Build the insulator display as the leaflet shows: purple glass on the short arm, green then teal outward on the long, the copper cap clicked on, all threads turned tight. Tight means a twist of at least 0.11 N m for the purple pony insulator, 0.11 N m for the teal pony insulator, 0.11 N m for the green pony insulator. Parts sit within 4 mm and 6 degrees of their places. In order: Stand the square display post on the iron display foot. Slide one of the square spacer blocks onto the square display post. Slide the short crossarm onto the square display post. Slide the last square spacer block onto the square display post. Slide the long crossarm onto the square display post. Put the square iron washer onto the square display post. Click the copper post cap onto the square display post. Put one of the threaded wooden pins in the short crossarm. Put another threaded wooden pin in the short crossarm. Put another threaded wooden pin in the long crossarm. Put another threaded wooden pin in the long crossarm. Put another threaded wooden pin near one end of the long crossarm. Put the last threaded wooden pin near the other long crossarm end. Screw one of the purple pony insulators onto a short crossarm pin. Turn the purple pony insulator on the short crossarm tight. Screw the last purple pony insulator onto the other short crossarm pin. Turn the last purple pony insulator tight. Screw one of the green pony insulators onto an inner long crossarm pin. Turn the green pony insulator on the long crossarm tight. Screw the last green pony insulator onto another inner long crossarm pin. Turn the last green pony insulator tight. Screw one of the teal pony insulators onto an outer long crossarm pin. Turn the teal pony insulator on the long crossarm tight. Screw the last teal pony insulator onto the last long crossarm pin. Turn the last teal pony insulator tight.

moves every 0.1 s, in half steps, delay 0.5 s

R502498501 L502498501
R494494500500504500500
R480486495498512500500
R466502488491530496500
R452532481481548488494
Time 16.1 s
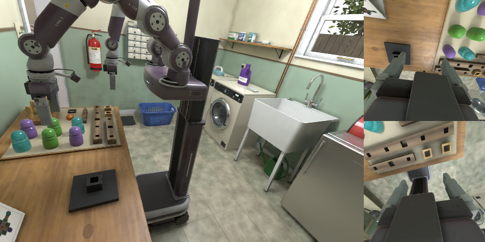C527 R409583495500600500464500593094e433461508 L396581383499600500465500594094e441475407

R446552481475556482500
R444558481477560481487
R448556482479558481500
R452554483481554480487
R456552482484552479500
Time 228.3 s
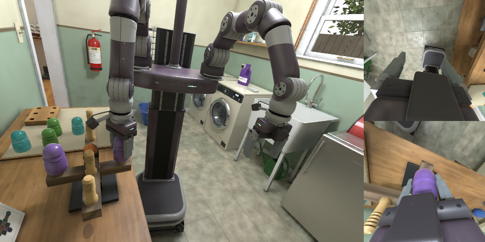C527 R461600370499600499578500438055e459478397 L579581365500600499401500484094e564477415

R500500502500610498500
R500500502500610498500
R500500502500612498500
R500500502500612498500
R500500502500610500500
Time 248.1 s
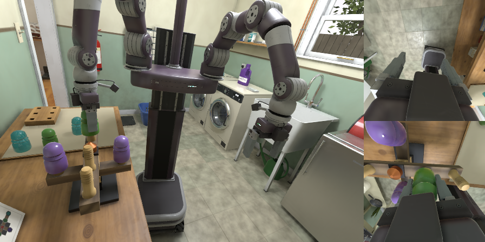C527 R431586382503600493455508589055e436463409 L579581365500600499401500484094e564477415

R500502506504614493500
R500502506504612493500
R500502506504606493500
R500502508505582495500
R500500508503554497514
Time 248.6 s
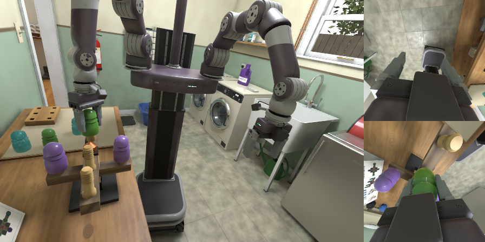C527 R430586382504600492568503573055e435462407 L579581365500600499401500484094e564477415

R500500508502528500500
hold
hold
hold
hold
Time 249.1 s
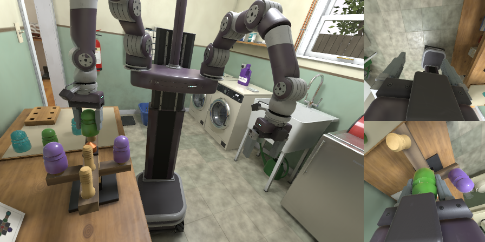C527 R430586382503600492600497497067e434461405 L579581365500600499401500484094e564477415

R500500502
hold
hold
R501498504498468500500
R500498502497434505500
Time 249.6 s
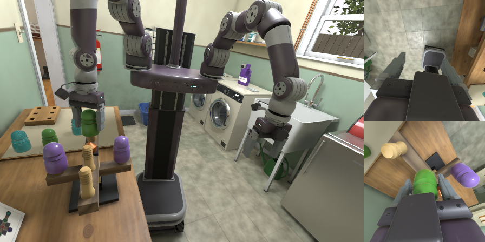C527 R430586382502600493600497493069e435461405 L579581365500600499401500484094e564477415

R500498502496410507500
R503500503496394507500
R500498502496388507500
R500498502496388509500
R500498502496388509500
